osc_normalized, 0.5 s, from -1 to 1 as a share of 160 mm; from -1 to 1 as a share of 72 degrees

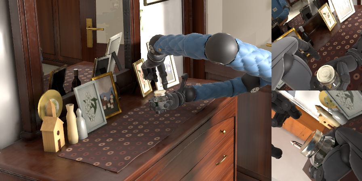R 521 304 112, -46 89 4, 88 46 -7, 18, tips 16 30 120, 26 74 124, 6 54 119, -14 43 56. L 537 286 197, -6 -25 -97, -88 48 -8, 42, tips 17 -6 123, 27 -85 125, 6 -44 75, -13 -40 66. Camera -296 1724 688, 52 -80 -30, -84 -53 -5

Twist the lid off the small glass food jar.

[0.018, 0.010, -0.001, -0.001, 0.003, -0.061, 0.95, 0.000, 0.000, 0.000, 0.000, 0.000, 0.000, 0.000, 0.000, 0.000, 0.000, 0.000, 0.000, -0.079, 0.090, -0.028, -0.232, 0.042, 0.315, 0.28, 0.000, -0.015, 0.001, -0.001, 0.004, 0.001, 0.000, 0.000, 0.000, 0.001, 0.000, 0.006]
